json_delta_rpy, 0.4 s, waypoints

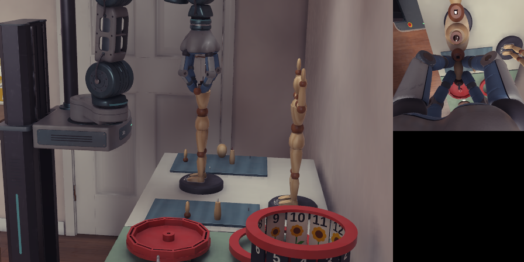R 450 -243 325, 0 0 -100, 62 -78 0, 24, tips 0 -22 157, 21 0 157, 0 21 156, -19 0 157. Base. Camera 620 -1902 631, -10 96 -25, 99 11 1

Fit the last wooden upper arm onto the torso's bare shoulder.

{"arm": {"position": {"x": 0.1, "y": 0.0, "z": -7.0}, "grip": 0.06, "thumb": {"thumb_x": 0.0, "thumb_y": 7.5, "thumb_z": -3.6}, "index": {"index_x": -15.0, "index_y": -2.0, "index_z": -7.0}, "middle": {"middle_x": 0.0, "middle_y": -12.3, "middle_z": -5.9}, "ring": {"ring_x": 14.0, "ring_y": -2.0, "ring_z": -7.0}}, "base": {"forward": 0.1, "left": 0.0, "turn_left": 0.0}}
